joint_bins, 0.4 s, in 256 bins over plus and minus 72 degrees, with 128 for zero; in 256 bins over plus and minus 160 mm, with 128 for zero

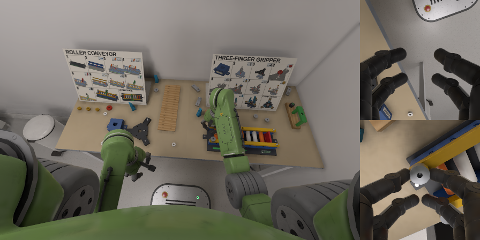R joints -11 -23 63 63 134 126 -94, 452 -127 79, 2 -1 -100, -50 -87 0, 19, tips 19 -18 146, 18 18 147, -18 9 143, -18 -9 143. L joints -8 -65 50 127 60 -147 47, 215 180 150, 0 0 -100, -94 35 0, 33, tips 19 24 146, 18 -25 146, -18 -24 146, -18 24 147. Torso joints 755. Base. Camera 95 5 803, 47 4 -88, 8 -100 0

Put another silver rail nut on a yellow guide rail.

128 128 128 128 128 128 128 57 128 118 130 126 142 132 128 134 129 128 123 128 128 128 128 128 128 128 128 68 128 128 128 128 128 128 128 128 128 128 128 128 128 128 128 128
